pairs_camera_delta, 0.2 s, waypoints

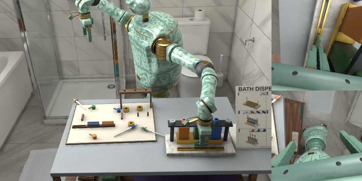R -302 -337 1908, 4 85 53, -39 -47 79, 110. L 306 237 1416, 3 81 58, 2 -59 81, 4. Base. Camera 1032, -3 -85 -53

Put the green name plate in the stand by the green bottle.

R: position x=+0 y=+0 z=+0 | L: position x=+0 y=+1 z=+0 grip=-4 | base forward=+0 left=+0 turn_left=+0.0
